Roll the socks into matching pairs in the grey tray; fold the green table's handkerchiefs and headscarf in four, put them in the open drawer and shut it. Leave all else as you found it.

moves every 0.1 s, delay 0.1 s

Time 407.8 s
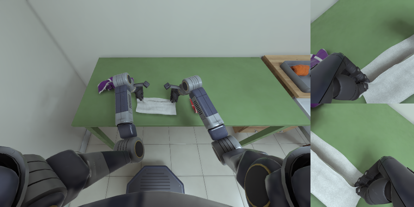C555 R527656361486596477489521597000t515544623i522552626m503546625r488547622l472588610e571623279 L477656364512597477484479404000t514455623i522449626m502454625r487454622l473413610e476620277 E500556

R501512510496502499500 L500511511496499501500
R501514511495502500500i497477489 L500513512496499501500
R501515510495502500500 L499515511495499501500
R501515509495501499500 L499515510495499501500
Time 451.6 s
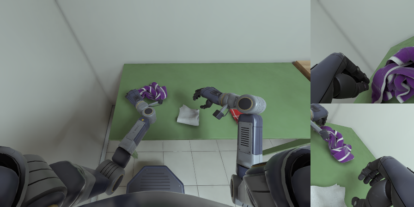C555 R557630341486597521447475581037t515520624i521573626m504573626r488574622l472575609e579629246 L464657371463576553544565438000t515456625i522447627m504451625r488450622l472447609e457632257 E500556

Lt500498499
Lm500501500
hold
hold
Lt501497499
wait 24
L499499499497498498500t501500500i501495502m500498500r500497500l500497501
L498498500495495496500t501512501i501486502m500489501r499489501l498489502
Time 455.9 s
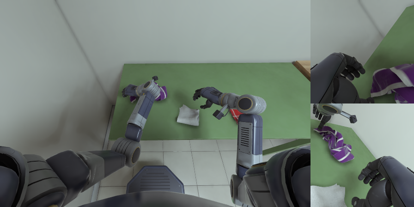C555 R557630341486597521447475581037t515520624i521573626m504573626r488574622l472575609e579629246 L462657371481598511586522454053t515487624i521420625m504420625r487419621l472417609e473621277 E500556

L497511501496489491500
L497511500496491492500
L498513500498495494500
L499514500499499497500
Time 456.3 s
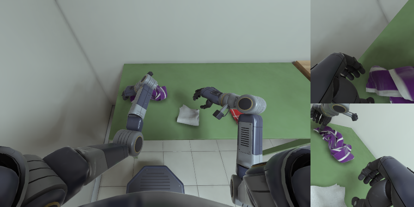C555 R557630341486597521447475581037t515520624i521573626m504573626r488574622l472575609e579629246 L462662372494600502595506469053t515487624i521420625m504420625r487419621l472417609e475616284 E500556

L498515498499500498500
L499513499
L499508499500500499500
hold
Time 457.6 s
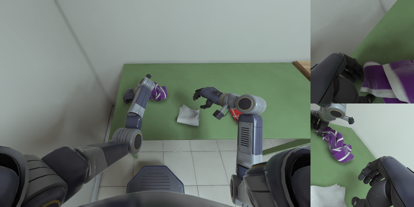C555 R557630341486597521447475581037t515520624i521573626m504573626r488574622l472575609e579629246 L462670372498600501596502470038t515481624i521428625m504428625r488428621l472426609e474616285 E500556

L499500501t500496500i500505500m500505500r500505500l500505500
L499500501t500496500i500505500m500505500r500505500l500505500
L499500501t500495500i500505500m500505500r500505500l500505500
L499500501t501495500i500505500m500505500r500505500l500505500
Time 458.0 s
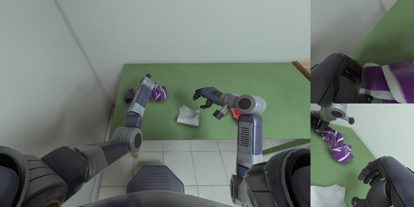C555 R557630341486597521447475581037t515520624i521573626m504573626r488574622l472575609e579629246 L462670373499600501596502471029t514478624i521434625m504434625r488434621l472432609e474615286 E500556

Lt501495500i500505500m500505500r500505500l500505500
L499500501t501495500i500505500m500505500r500505500l500506500
Lt501494500i500505500m500505500r500505500l501506500
L499500501t500494500i500506500m500505500r500505500l501506500
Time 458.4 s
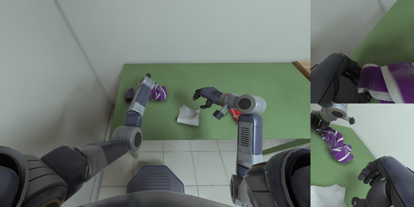C555 R557630341486597521447475581037t515520624i521573626m504573626r488574622l472575609e579629246 L462670374499600501596502470018t515473625i521440626m504440625r488440621l472439609e474615287 E500556

Lt500494500i500506500m500505500r500505500l500506500
Lt500494500i500506500m500505500r500505500l500505500
Lt500493500i500506500m500505500r500505500l500506500
Lt500493500i500506499m500505500r500505500l500506500
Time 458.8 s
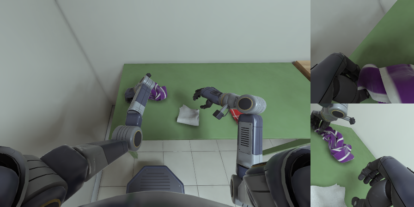C555 R557630341486597521447475581037t515520624i521573626m504573626r488574622l472575609e579629246 L462670374499600501596502471006t515467625i521447626m504447625r487446622l472446609e474614287 E500556

Lt500493500i500506499m500505500r500505500
Lt500493499m500505500r500505500
Lt500491499
Lt500490499
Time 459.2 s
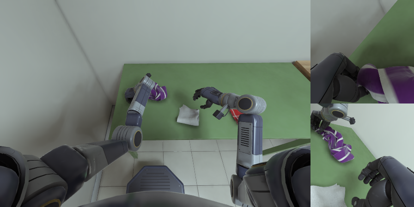C555 R557630341486597521447475581037t515520624i521573626m504573626r488574622l472575609e579629246 L462670374498600501596502471000t515463626i521451625m504451626r487452622l472451609e474614288 E500556

Lt502483495i499506498m501504498
Lt503471487i498514494m501509495
Lt505462480i498520491m501512493
hold
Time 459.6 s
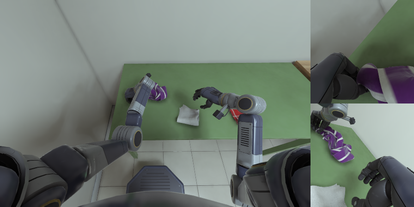C555 R557630341486597521447475581037t515520624i521573626m504573626r488574622l472575609e579629246 L462670374498600501596502471000t515459625i519450625m504452626r487453622l472451609e474614287 E500556

hold
hold
hold
hold
L501492500501501501500
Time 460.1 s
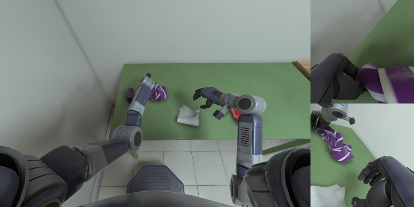C555 R557630341486597521447475581037t515520624i521573626m504573626r488574622l472575609e579629246 L462670374498600501596502471000t515458625i520450625m507452626r487453622l472451609e474614288 E500556

L502483500501502503500
L503476501502504505500
L504472502503507505500
L505471502504511506500
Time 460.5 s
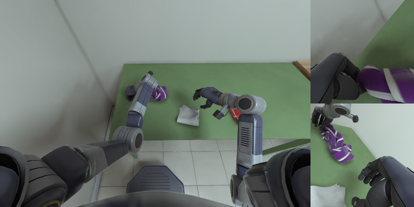C555 R557630341486597521447475581037t515520624i521573626m504573626r488574622l472575609e579629246 L463662375493600503594508466000t515458625i520450625m507452626r487453622l472451609e475615286 E500556

L506471503504514508500
L507472503504515508500
L508473504505514507500
L507477503504512507500
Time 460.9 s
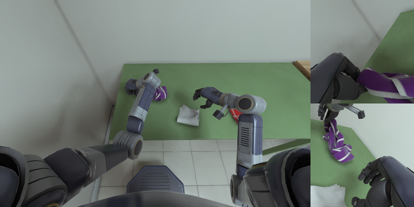C555 R557630341486597521447475581037t515520624i521573626m504573626r488574622l472575609e579629246 L466649377483598512583520448000t514458625i520451625m507452626r487453622l472451609e475618282 E500556

L506482503503510506500
L503490501502506503500
hold
hold
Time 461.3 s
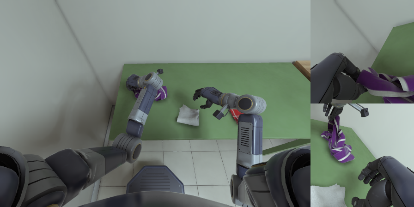C555 R557630341486597521447475581037t515520624i521573626m504573626r488574622l472575609e579629246 L468643378478596517575528439000t514458625i520451625m507452626r487453622l472451609e474620280 E500556

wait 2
L499499499
R498499499 L501493500501502501500
R496498498502499501500 L503481500503505502500
R494497497504498503500 L506472499504508503500
R493497496504498503500 L507468499504509504500
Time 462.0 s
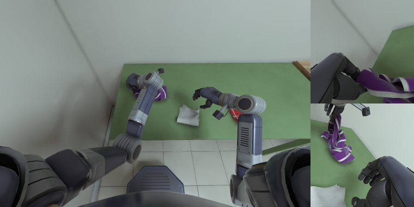C555 R557630341486597522447474581037t515520624i521573626m504573626r488574622l472575609e578629245 L469639379477595520572530437000t514458625i520451625m507452626r487453622l472451609e474620279 E500556

R493497496504497503500 L507465500505510504500
R492497496505497503500 L507461500506511505500e503501497
R492497496505497504500 L506458499506511505500
R492496496505497504500 L506456498506512505500
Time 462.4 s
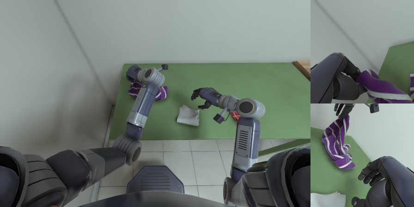C555 R554629340480594527445466576037t515520624i521573626m504573626r488574622l472575609e572631243 L472623379475592531559540430000t514458625i520451625m507452626r487453622l472451609e474620278 E500556

R492496496505497504500 L506454497507512505500
R491496496506496505500 L506452497508511504500
R491497497506496505500 L506450497508510503500
R492497497506497504500 L506449496507510503500
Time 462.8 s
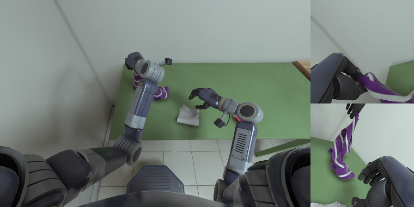C555 R550627339472590534444456570037t515520624i521573626m504573626r488574622l472575609e564632242 L475602379475586545543551426000t514458625i520451625m507451626r487453622l472451609e475620279 E500556

R492497497506496504500 L505449495508510503500
R492497497506496505500 L504448494508511503500
R492497497506497505500 L503448494508511503500
R492497498506497505500 L502448494508510503500
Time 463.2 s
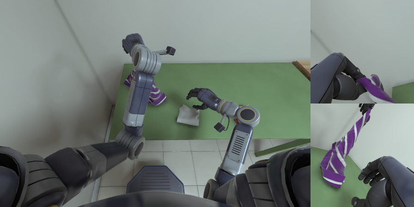C555 R546626338463584540444445562037t515520624i521573626m504573626r488574622l472575609e556633242 L478579378479579558528561426000t513458625i520452625m507451626r487453622l472451609e477616284 E500556

R492498499506497505500 L500449494508510502500
R493498498506497506500 L499450494508509502500
R493498498505497506500 L499452494508507501500
R494498499505498505500e495499498 L499453493507507500500i498518491
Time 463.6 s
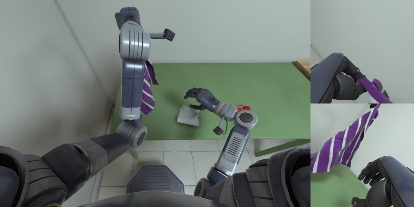C555 R543624338454576546447435554037t515520624i521573626m504573626r488574622l472575609e548633242 L479556377485570569514571431000t513458625i520452625m507451627r487453622l472451609e479609291 E500556

R494498498505498505500 L498455493506507501500
R494498498505497505500 L498457493506506501500
R495498499504498504500 L499460493506506500500
R495499499504498504500 L499463493506505500500e506479511
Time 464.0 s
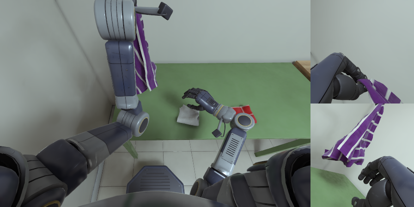C555 R540624338447568550450427547037t515520624i521573626m504573626r488574622l472575609e545633242 L479536374492563577507578437000t514458625i522452625m507450627r487453622l472451609e481598300 E500556

R496499498504498504500 L498467493505505500500
R496499498503498503500 L499470493505505500500
R497499499502499502500 L499478495
L499490497502501500500
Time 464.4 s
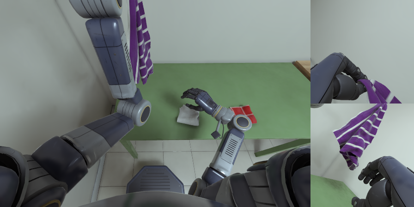C555 R538623338441563552453422542037t515520624i521573626m504573626r488574622l472575609e543632242 L479520372498557582502582443000t514458625i522452625m507450627r487453622l472451609e483589304 E500556

hold
hold
L499499499500500500500
hold
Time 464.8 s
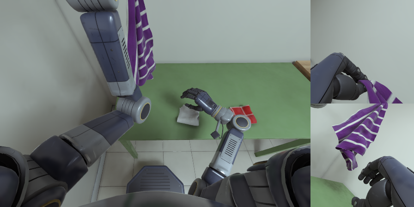C555 R538623338441562552454421541037t515520624i521573626m504573626r488574622l472575609e543632242 L479518372499556583501583444000t514458625i522452625m507450627r487453622l472451609e483587305 E500556

hold
hold
hold
hold
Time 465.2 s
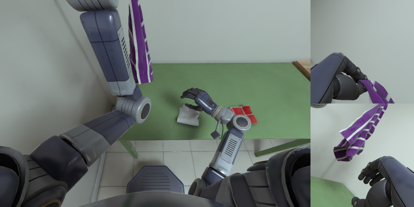C555 R538623338441562552454421541037t515520624i521573626m504573626r488574622l472575609e543632242 L479518372499556583501583444000t514458625i522452625m507450627r487453622l472451609e483587305 E500556

hold
hold
hold
hold
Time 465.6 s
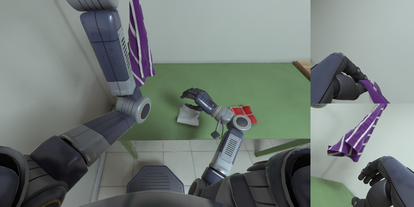C555 R538623338441562552454421541037t515520624i521573626m504573626r488574622l472575609e543632242 L479518372499556583501583444000t514458625i522452625m507450627r487453622l472451609e483587305 E500556

hold
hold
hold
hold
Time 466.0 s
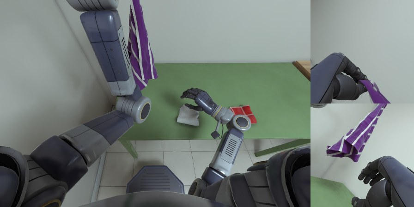C555 R538623338441562552454421541037t515520624i521573626m504573626r488574622l472575609e543632242 L479518372499556583501583444000t514458625i522452625m507450627r487453622l472451609e483587305 E500556

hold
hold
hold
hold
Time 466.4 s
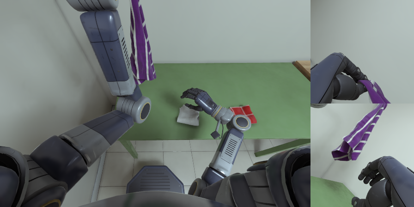C555 R538623338441562552454421541037t515520624i521573626m504573626r488574622l472575609e543632242 L479518372499556583501583444000t514458625i522452625m507450627r487453622l472451609e483587305 E500556

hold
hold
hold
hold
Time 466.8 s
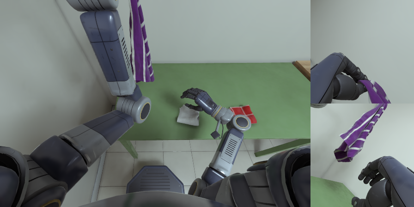C555 R538623338441562552454421541037t515520624i521573626m504573626r488574622l472575609e543632242 L479518372499556583501583444000t514458625i522452625m507450627r487453622l472451609e483587305 E500556

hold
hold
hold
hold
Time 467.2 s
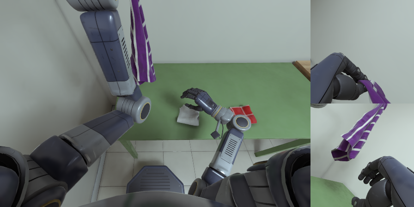C555 R538623338441562552454421541037t515520624i521573626m504573626r488574622l472575609e543632242 L479518372499556583501583444000t514458625i522452625m507450627r487453622l472451609e483587305 E500556

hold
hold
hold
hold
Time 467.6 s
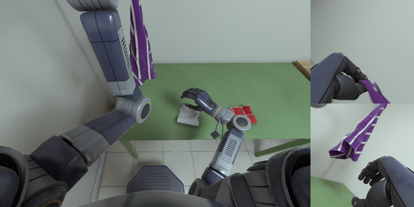C555 R538623338441562552454421541037t515520624i521573626m504573626r488574622l472575609e543632242 L479518372499556583501583444000t514458625i522452625m507450627r487453622l472451609e483587305 E500556

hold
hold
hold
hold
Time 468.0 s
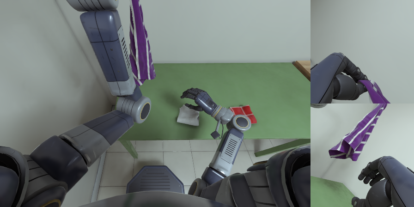C555 R538623338441562552454421541037t515520624i521573626m504573626r488574622l472575609e543632242 L479518372499556583501583444000t514458625i522452625m507450627r487453622l472451609e483587305 E500556

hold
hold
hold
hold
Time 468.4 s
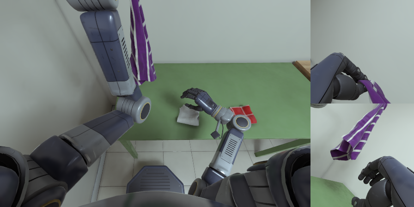C555 R538623338441562552454421541037t515520624i521573626m504573626r488574622l472575609e543632242 L479518372499556583501583444000t514458625i522452625m507450627r487453622l472451609e483587305 E500556

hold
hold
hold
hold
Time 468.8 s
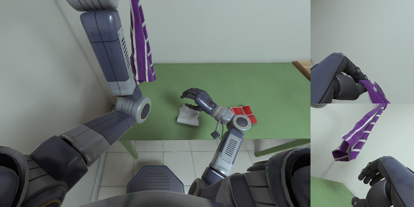C555 R538623338441562552454421541037t515520624i521573626m504573626r488574622l472575609e543632242 L479518372499556583501583444000t514458625i522452625m507450627r487453622l472451609e483587305 E500556

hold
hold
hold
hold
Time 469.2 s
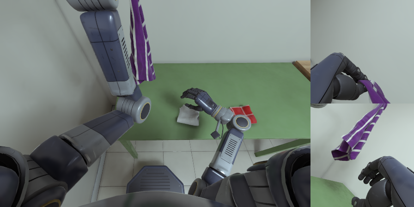C555 R538623338441562552454421541037t515520624i521573626m504573626r488574622l472575609e543632242 L479518372499556583501583444000t514458625i522452625m507450627r487453622l472451609e483587305 E500556

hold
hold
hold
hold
